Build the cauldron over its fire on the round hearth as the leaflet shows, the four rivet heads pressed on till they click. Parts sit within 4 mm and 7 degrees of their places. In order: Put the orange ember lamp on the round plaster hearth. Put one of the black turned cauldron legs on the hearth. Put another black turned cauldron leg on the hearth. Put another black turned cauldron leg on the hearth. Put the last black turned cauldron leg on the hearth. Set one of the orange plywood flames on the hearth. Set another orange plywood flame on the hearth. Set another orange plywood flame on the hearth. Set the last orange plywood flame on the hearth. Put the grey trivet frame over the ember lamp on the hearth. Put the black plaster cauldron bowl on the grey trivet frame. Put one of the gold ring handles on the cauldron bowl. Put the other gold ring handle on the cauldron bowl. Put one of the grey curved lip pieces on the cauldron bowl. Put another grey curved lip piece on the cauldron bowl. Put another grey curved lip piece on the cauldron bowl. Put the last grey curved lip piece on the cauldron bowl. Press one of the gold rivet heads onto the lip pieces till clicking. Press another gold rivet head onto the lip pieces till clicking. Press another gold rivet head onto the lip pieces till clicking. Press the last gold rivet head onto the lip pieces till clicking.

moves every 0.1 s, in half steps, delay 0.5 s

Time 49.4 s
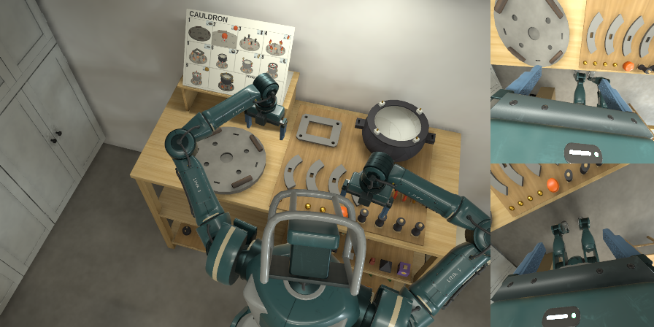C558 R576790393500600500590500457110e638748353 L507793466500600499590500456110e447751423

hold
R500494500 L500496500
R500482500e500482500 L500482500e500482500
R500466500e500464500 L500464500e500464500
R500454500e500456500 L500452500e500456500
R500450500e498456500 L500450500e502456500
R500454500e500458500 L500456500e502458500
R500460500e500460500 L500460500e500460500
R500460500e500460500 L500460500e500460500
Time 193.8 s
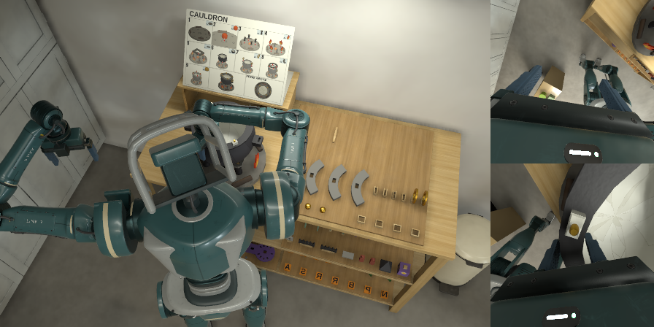C558 R454825466496600493552508585049e530772457 L363773426500600499599500511110e326751369

R500422500
R498412500
R502418500500500500468
R516438505500502500500
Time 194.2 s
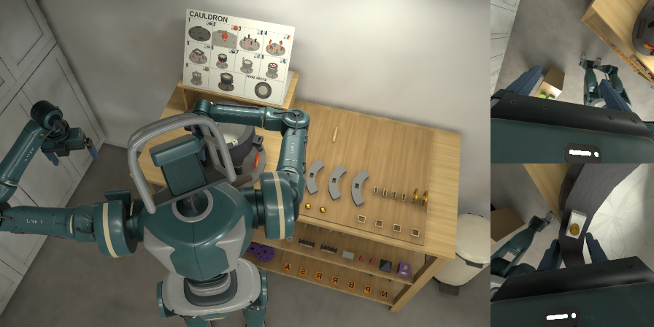C558 R454824467497600493552508585049e530771457 L363773426500600499599500511110e326751369

R537458509500504500500
R567476514500508500500e559482487
R592490518500512498500e580492479
R604500519500514498500e588506472
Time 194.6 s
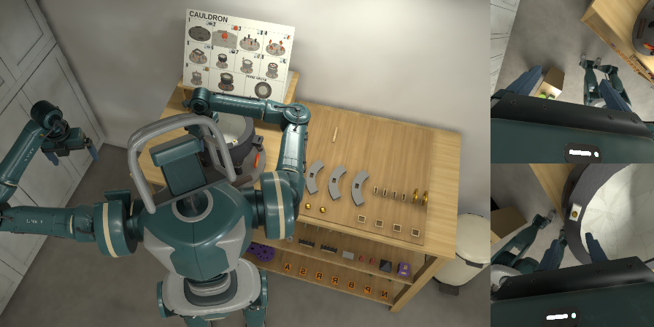C558 R454809467496600492551508585049e529765458 L363773426500600499599500511110e326751369

R608508517500516500500e591508464
R606512515500516500500
R608514513500518498500
R607514511500520498500
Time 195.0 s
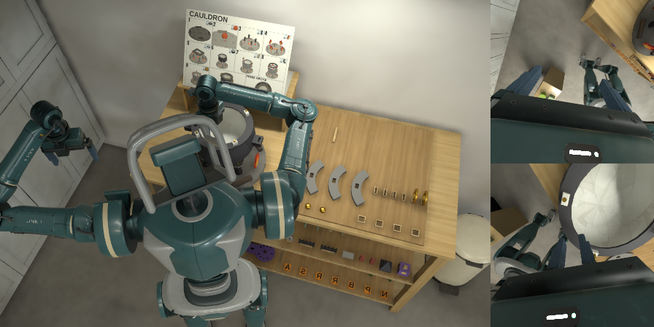C558 R462799469496600493554508584020e536759457 L363773426501600499599500511110e326751369

R607516507500522498500
R607518505500522498500
R607520503502522498500
R606522501502524498500
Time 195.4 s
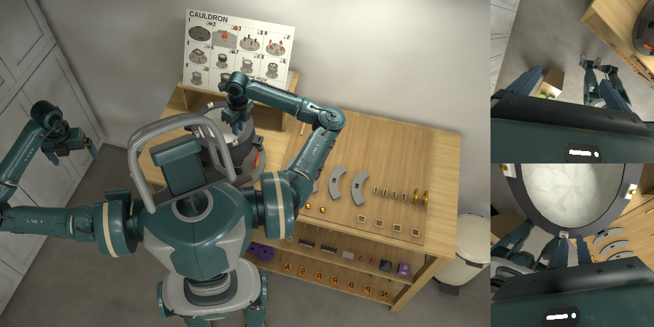C558 R486800472496600494564508577017e556761448 L363773426500600499599500511110e326751369

R606524499500524498500
R606524497500524498500
R606526493502524498500
R606528491502526498500
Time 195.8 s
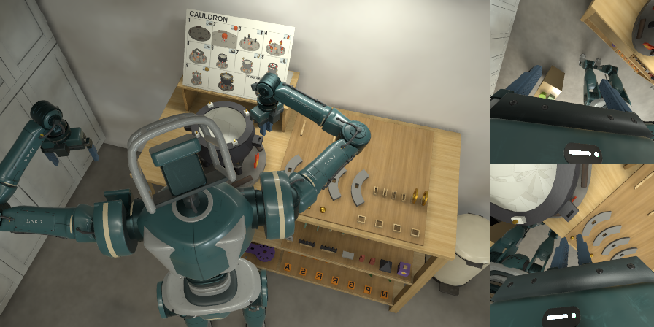C558 R509803474495600495576507565017e573763435 L363773426501600499599500511110e326751369

R605528489500526498500
R605528487500526498500
R603530485500526498500
R605530481500524498500
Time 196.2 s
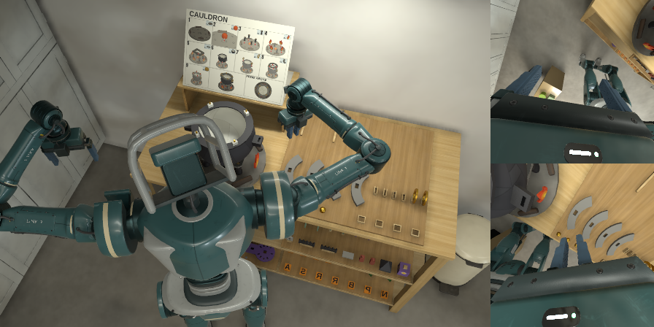C558 R533809474496600496586506550017e584764420 L363773426501600499599500511110e326751369

R605528479502524498500
R600528477502524498500
R602528475500524496500
R600528473500524498500
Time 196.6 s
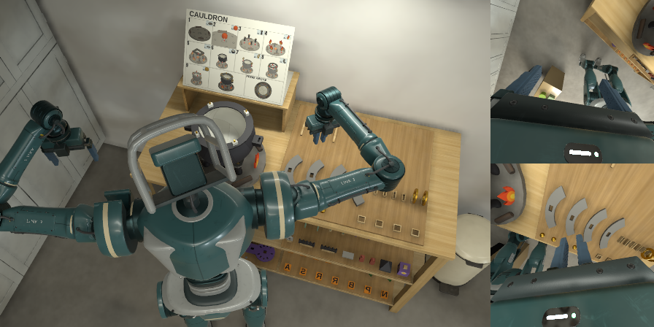C558 R556815471496600497595505532017e591763405 L363773426500600499599500511110e326751369

R600528471500522498500
R600528469500520498500e504498478
R600528467500520498500e504500482
R599528465502520498500e503500486
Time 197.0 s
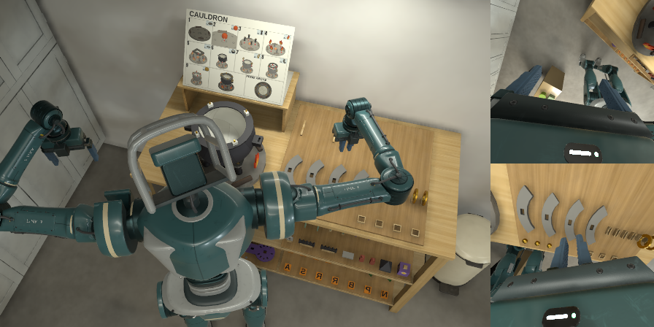C558 R579821467496600499599504514017e594760394 L363773426500600499599500511110e326751369

R597528461502518498500
R597528460500518498500
R595528460500516498500
R591534460500512498500
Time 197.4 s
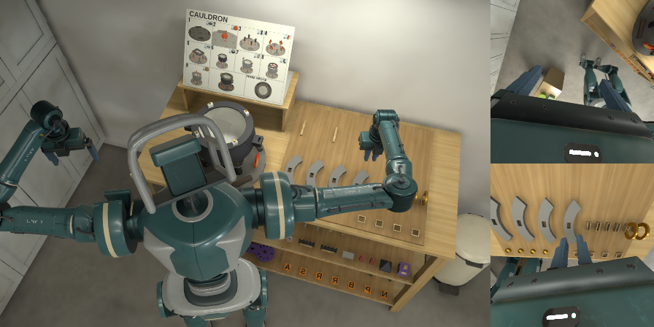C558 R601828461497600498600503497017e594759388 L363773426500600499599500511110e326751369

R585538459500512498500
R566542468500508498500
R544544478500504498500
R521538490500502498500
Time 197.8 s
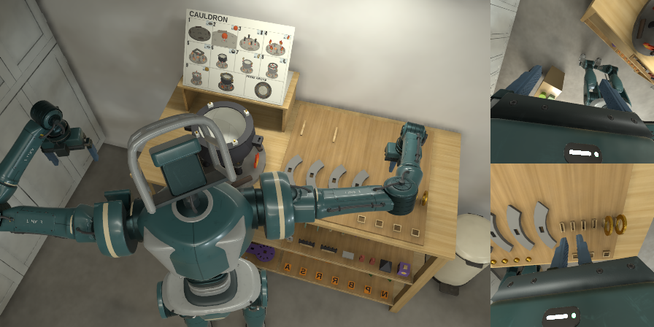C558 R623834452498600499598502482017e594759387 L363773426500600499599500511110e326751369

R508526497
R500512500
R500504500
hold
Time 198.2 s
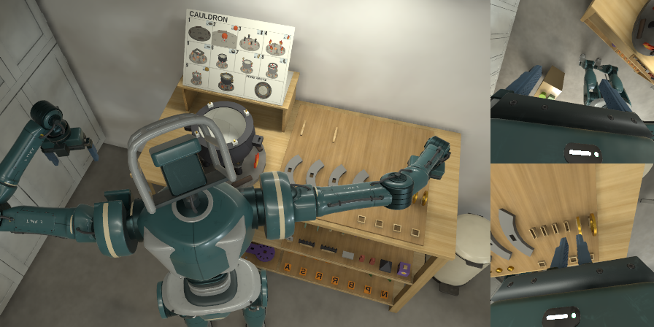C558 R641843444498600500596502474017e594762393 L363773426500600499599500511110e326751369

hold
hold
R498508498
R498516496
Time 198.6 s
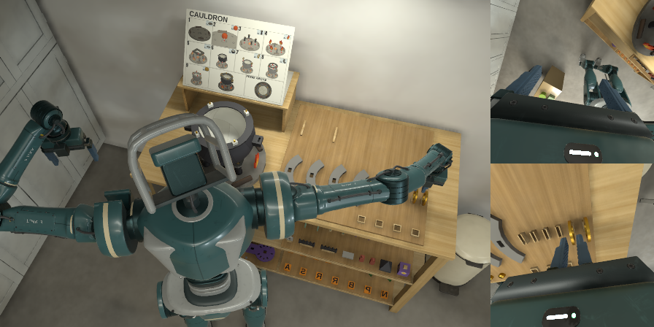C558 R644849443499600500596501473017e593765397 L363773426500600499599500511110e326751369

R498524498
R498526500
R498524500
R500520500
hold
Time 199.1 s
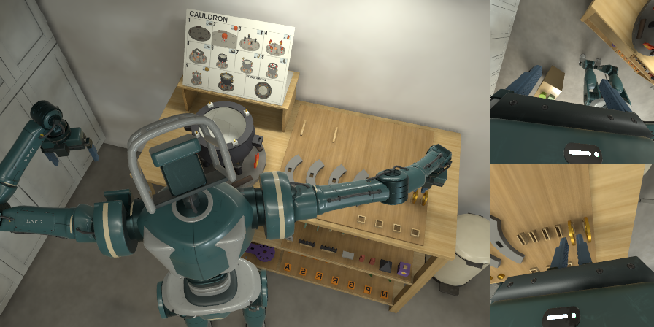C558 R644850442499600499596501473017e593765397 L363773426500600499599500511110e326751369

R500504500
hold
R500500500500500500483
hold
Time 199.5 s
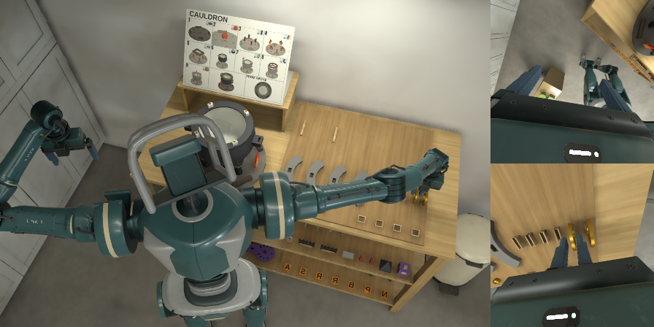C558 R643855442499600499596501472017e592767399 L363773426500600499599500511110e326751369

hold
hold
hold
hold
hold
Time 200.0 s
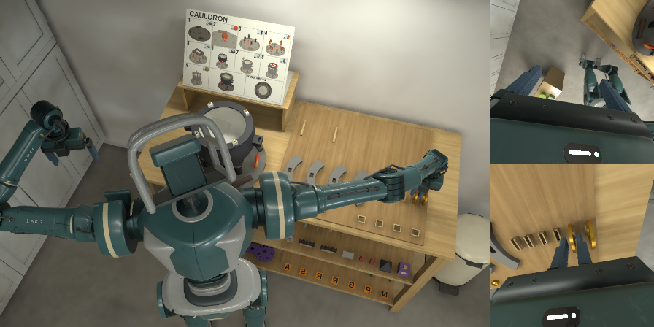C558 R643856442499600499596501472013e592768400 L363773426500600499599500511110e326751369

hold
R500486500
R502472500
R502452498
R496438502500500502500
R467438513
R438442525
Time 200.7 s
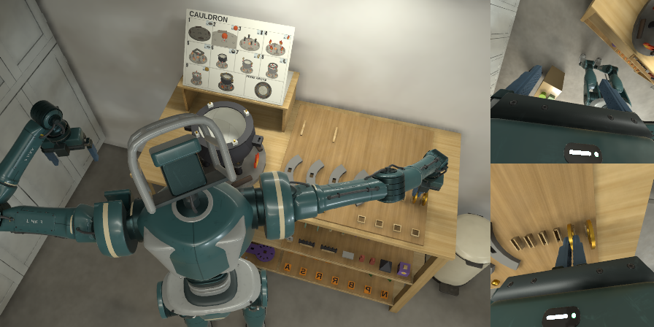C558 R643856442499600499596501472005e592768400 L363773426500600499599500511110e326751369

R419446533
R411452534
R407458534e504496474
R405460534
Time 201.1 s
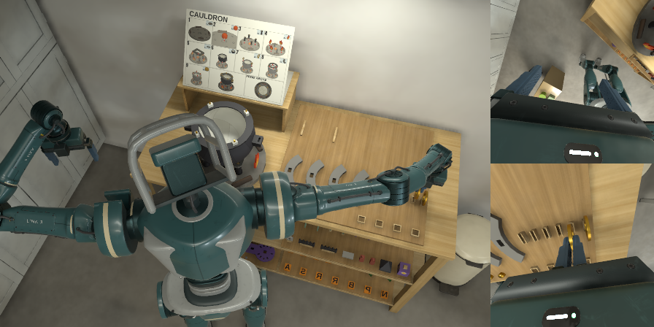C558 R643846442499600500596501473005e593763395 L363773426500600499599500511110e326751369

R405462534
R405462534
R405460534
R402460531
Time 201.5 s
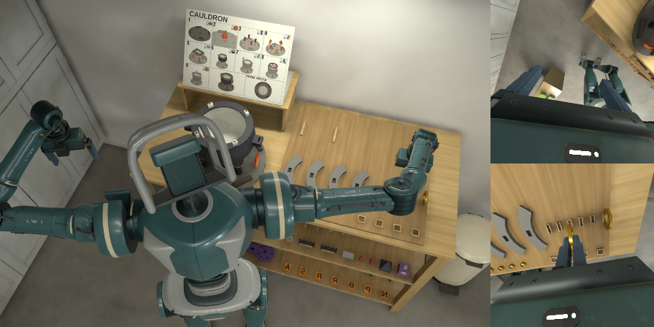C558 R627834449499600499596501473005e594758385 L363773426500600499599500511110e326751369

R402460531500500500500
R404460528
R402462529
R402462529
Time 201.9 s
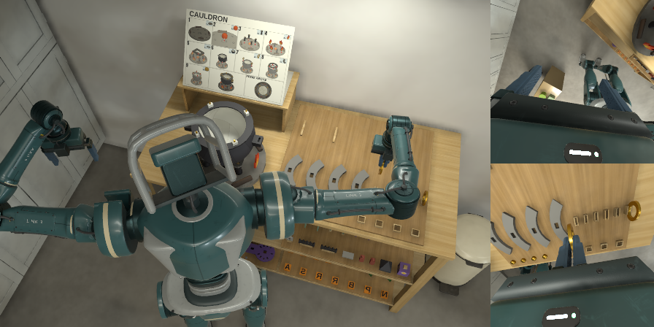C558 R606825456499600499596501473005e595758384 L363773426500600499599500511110e326751369

R402460527
R402460525
R404460522
R402460523e480502568
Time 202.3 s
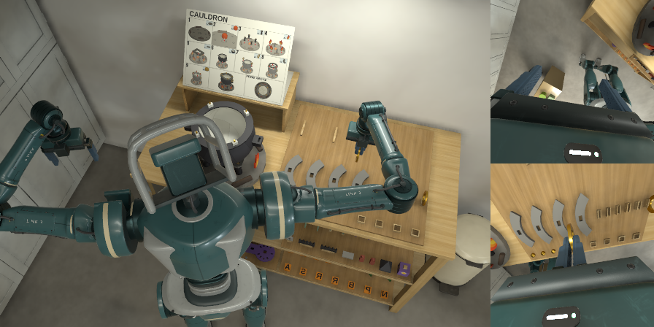C558 R585816463500600499596500473005e594759389 L363773426500600499599500511110e326751369

R400460523e476496572
R401460521
R401460519
R401460519502500500500
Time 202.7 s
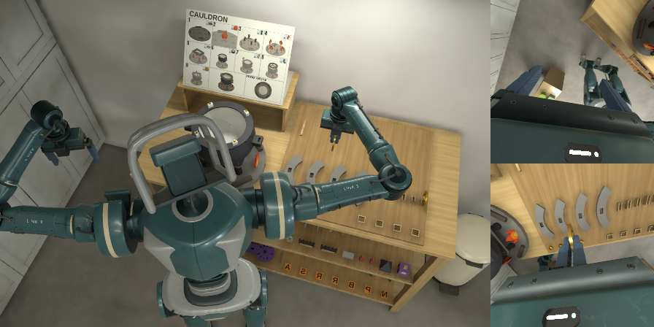C558 R563807468500600499596500473005e592761400 L363773426500600499599500511110e326751369

R401460517
R399462517e444476569
R403468514e441456561
R407474512e446454549
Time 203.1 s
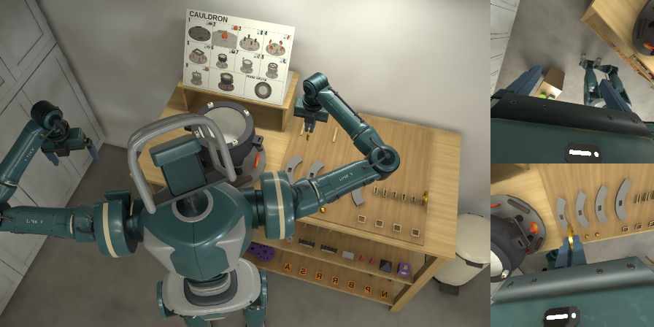C558 R541798473500600499596500473005e586761416 L363773426500600499599500511110e326751369

R427492510e453474538
R447512509
R472542504
R490564501
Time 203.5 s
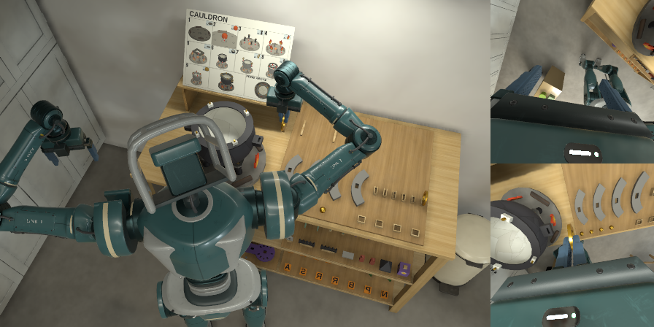C558 R519790477500600500596500473005e575758433 L363773426500600499599500511110e326751369

R498572500
R500566500
R500550500
R500530498
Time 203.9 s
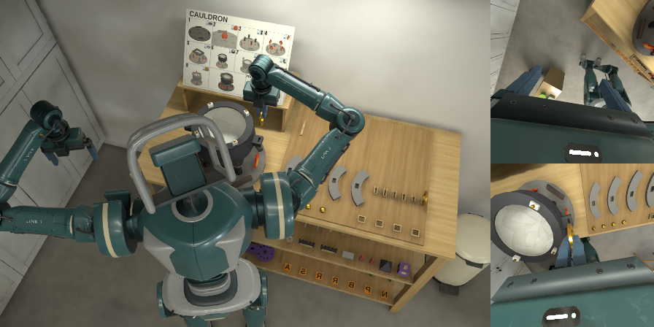C558 R502788479500600500596500473005e565752442 L363773426500600499599500511110e326751369

R500512498
R500504500
hold
hold
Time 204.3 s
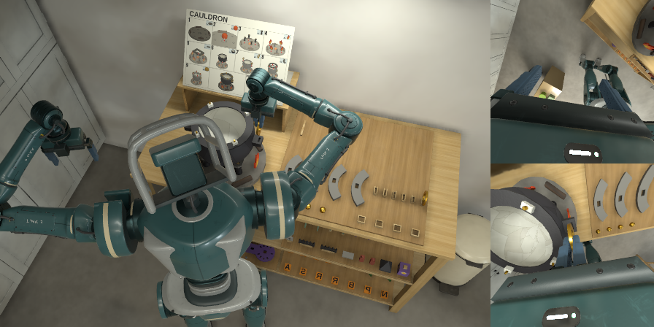C558 R501802480500600500596500473005e565758442 L363773426500600499599500511110e326751369

hold
R500502500
R500506500
R500510500
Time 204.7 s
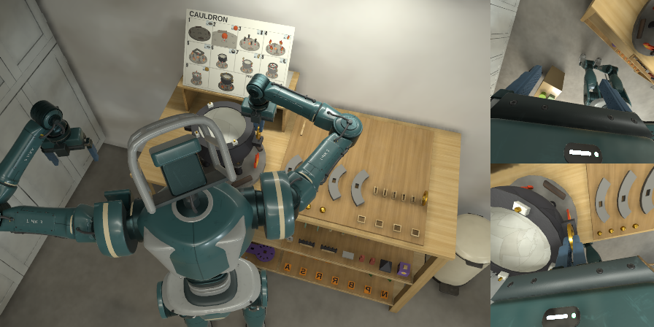C558 R501806480500600500596500473005e565760442 L363773426500600499599500511110e326751369

R500512500498500500500
R500512500
R498512500
R498510500
R500510500
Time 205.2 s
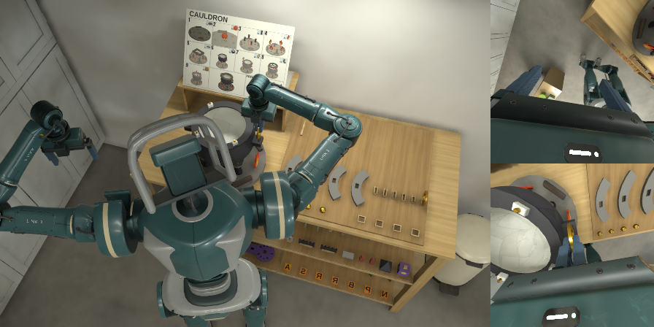C558 R501807480500600500596500473005e565760442 L363773426500600499599500511110e326751369

R500510500
R500510500
R500510500
R500506500
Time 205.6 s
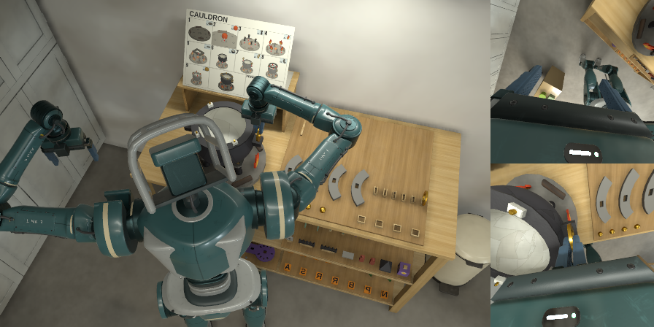C558 R501810480500600499596500473005e565762442 L363773426500600499599500511110e326751369

hold
hold
R500502500500500500512
hold
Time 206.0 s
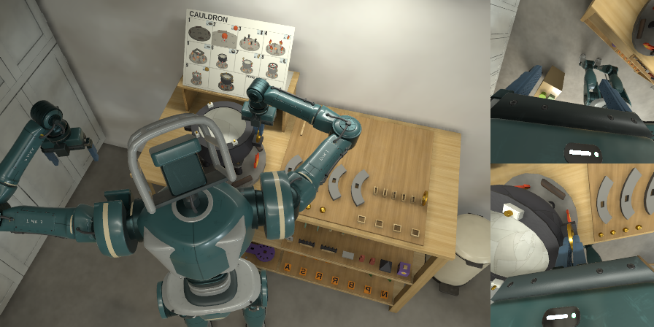C558 R501812480500600499596500473005e565763442 L363773426500600499599500511110e326751369

hold
hold
R500500500
hold
hold
